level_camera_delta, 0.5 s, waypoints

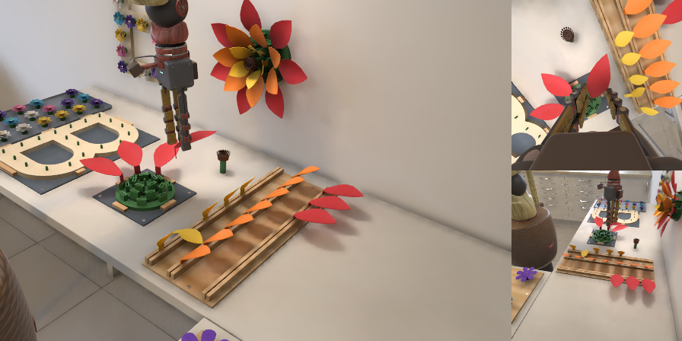R -135 499 965, 9 99 -7, 50 -10 -86, 38. Base. Camera 647, 3 51 86, 100 -6 0

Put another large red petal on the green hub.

R480561515501491499499 B500501500
